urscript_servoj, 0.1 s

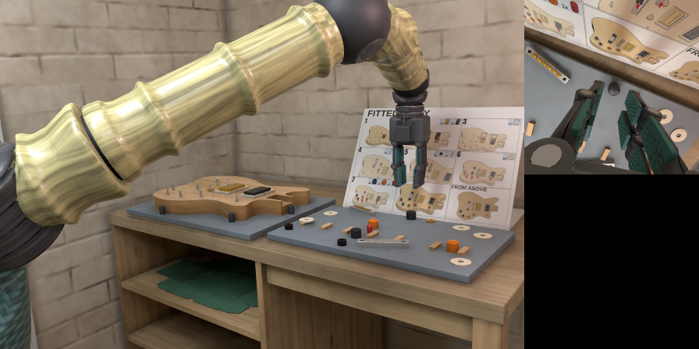R joints 125 42 35 67 -54 -76 12, 886 -519 997, 0 1 -100, -8 -100 -1, 31. Torso joints 571. Camera -277 -815 1257, 84 51 -20, 50 -86 -6
servoj([2.1814, 0.7348, 0.6180, 1.1661, -0.9381, -1.3247, 0.2175])
rq_move(185)
set_torso([0.571])

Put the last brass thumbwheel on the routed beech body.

servoj([2.1529, 0.7560, 0.6176, 1.1135, -0.9460, -1.3212, 0.1426])
